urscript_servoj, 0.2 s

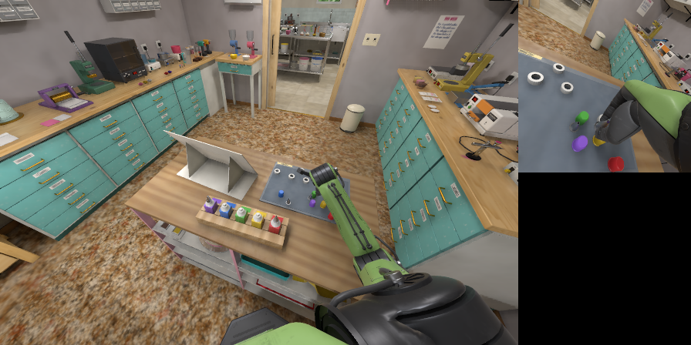R joints 12 32 101 -93 59, 498 -421 104, 0 0 -100, 50 -87 0, 4, tips 15 32 125, 15 59 126, 7 44 66, -10 41 59. Torso joints 793. Base. Head -17 46. Camera 127 -24 709, 66 -21 -72, -30 -95 0
servoj([0.2101, 0.5571, 1.7568, -1.6276, 1.0227])
rq_move(243)
set_thumb([0.015, 0.032, 0.125])
set_index([0.015, 0.059, 0.126])
set_middle([0.007, 0.044, 0.066])
set_ring([-0.010, 0.041, 0.059])
set_torso([0.793])
set_base([0.000, 0.000, 0.0000])
set_head([-0.3014, 0.8006])

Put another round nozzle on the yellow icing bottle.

servoj([0.1857, 0.4766, 1.8875, -1.6308, 0.8450])
rq_move(255)
set_thumb([0.015, 0.041, 0.123])
set_index([0.017, 0.051, 0.123])
set_middle([0.006, 0.044, 0.066])
set_base([0.000, 0.000, 0.0001])
